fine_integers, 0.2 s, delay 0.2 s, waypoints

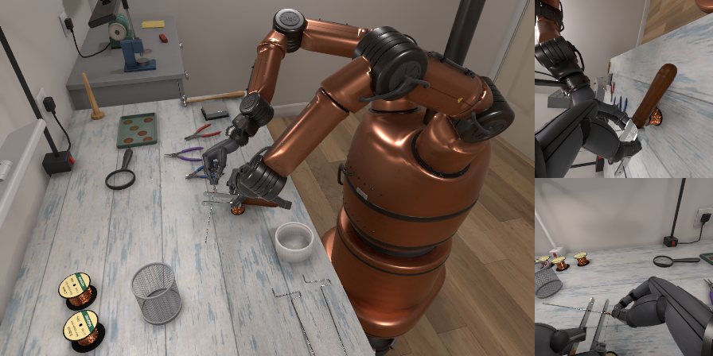R 611 34 96, 20 75 -63, 91 -38 -16, 0, tips 13 35 104, 14 44 105, 5 37 55, -8 35 50. L 570 88 76, 41 -18 -90, 20 97 -10, 27, tips 12 -19 104, 20 -58 105, 6 -58 105, -9 -36 47. Camera 648 746 683, -19 -75 -64, -97 24 0
61148,3368,9640,-20516,-12555,-8285,0,1283,3541,10437,1411,4361,10493,534,3668,5544,-833,3479,4952,57002,8838,7567,2377,26865,-1989,2654,1208,-1892,10434,1965,-5783,10534,564,-5828,10497,-853,-3590,4701

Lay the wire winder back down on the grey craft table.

60089,-2112,10052,-20528,-12541,-8289,0,1412,4067,10249,1487,3899,10321,529,3662,5573,-830,3440,4966,57033,8842,7509,2465,26863,-1977,1144,1255,-3588,9957,1880,-4982,10336,534,-4988,10194,-851,-3594,4693
